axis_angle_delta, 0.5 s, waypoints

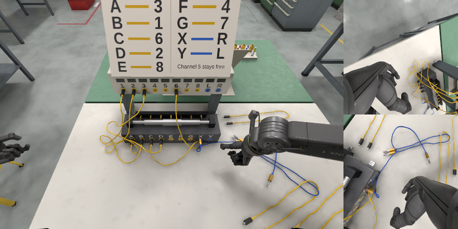R 367 -185 146, 20 75 -63, -9 -63 -77, 24, tips 13 14 91, 13 64 91, 5 36 63, -8 33 56, -18 33 50. L 357 442 239, 35 -92 -16, 0 -18 98, 23, tips 14 -15 91, 14 -64 92, 6 -37 62, -8 -34 55, -18 -33 50. Base. Head 0 53. Camera 127 1 677, 61 0 -80, 0 -100 0

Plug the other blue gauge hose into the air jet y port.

right position: -0.1 -9.1 4.3; rotation: -0.55 -0.20 0.81 24.8; gripper: 2.4; thumb: 0.0 0.0 0.1; middle: 0.0 0.0 -0.1; ring: 0.0 0.0 -0.1; little: 0.0 0.0 0.0
left position: 0.0 0.0 0.0; rotation: 0.88 0.24 0.42 0.1; gripper: 2.4; thumb: 0.0 0.1 0.1; index: 0.0 0.0 0.0; middle: 0.0 0.0 0.0; ring: 0.0 0.0 -0.1; little: 0.0 0.0 0.0
